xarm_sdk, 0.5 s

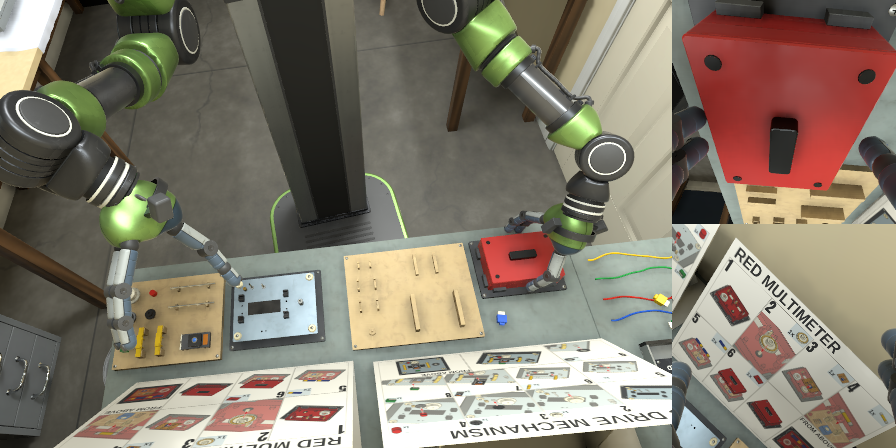R 523 -214 357, 78 15 -61, 51 -72 48, 126, tips 0 -75 146, 12 74 147, -12 74 147. L 449 330 45, -6 -37 -93, 99 -13 -1, 105, tips 0 62 145, 12 -60 146, -12 -60 147. Base. Camera 731 -19 845, -48 1 -88, 20 98 -10
right.set_servo_cartesian([522.7, -214.4, 356.8, 141.7, -39.4, 62.0])
right.set_gripper_position(850)
right.move_thumb(0.0, -74.9, 145.6)
right.move_index(11.5, 73.7, 146.7)
right.move_middle(-11.5, 73.7, 146.7)
left.set_servo_cartesian([449.0, 329.8, 44.7, -179.4, 21.7, 82.9])
left.set_gripper_position(709)
left.move_thumb(0.0, 61.8, 145.0)
left.move_index(11.5, -60.4, 146.4)
left.move_middle(-11.5, -60.5, 146.7)
base.move(0.0, 0.0, 0.0)

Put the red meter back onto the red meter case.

right.set_servo_cartesian([522.7, -214.3, 356.8, 141.7, -39.4, 62.0])
right.move_index(11.5, 73.6, 146.8)
right.move_middle(-11.5, 73.6, 146.8)
left.set_servo_cartesian([435.9, 336.9, 108.7, -188.4, 19.5, 80.2])
left.set_gripper_position(702)
left.move_thumb(0.0, 60.8, 145.0)
left.move_index(11.5, -60.8, 146.4)
left.move_middle(-11.5, -60.8, 146.7)
base.move(0.2, 0.1, 0.0)
